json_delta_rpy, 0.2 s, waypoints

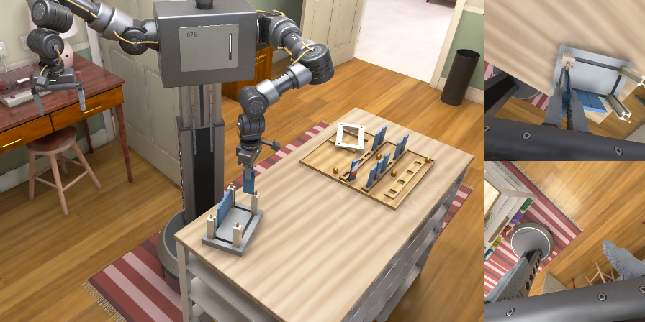R 344 -506 445, 0 0 -100, 0 -100 0, 110. L 491 61 197, 0 0 -100, 80 -60 0, 8. Base. Camera 1598 -290 1141, -76 22 -61, 26 97 3

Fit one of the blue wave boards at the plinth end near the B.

{"right": {"position": {"x": 0.0, "y": -0.2, "z": -0.1}}, "left": {"position": {"x": 0.2, "y": -0.1, "z": -5.6}, "grip": 0.00}, "base": {"forward": 0.1, "left": 0.0, "turn_left": 0.0}}
